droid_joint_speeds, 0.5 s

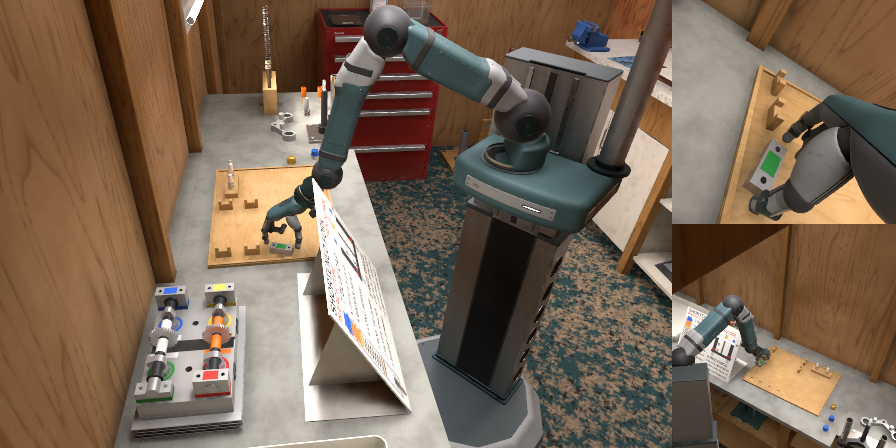R joints 53 56 111 -24 8, 402 -415 41, 7 4 -100, 52 -86 0, 47, tips 15 4 124, 15 89 126, 7 43 74. Torso joints 759. Base. Camera 1075 394 846, -60 -55 -58, -69 73 2

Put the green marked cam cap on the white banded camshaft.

[-0.01, 0.05, -0.04, -0.01, -0.01, 0.57, 0.000, 0.010, 0.000, 0.000, -0.004, 0.000, 0.000, 0.000, 0.000, 0.000, 0.000, 0.000, 0.000]
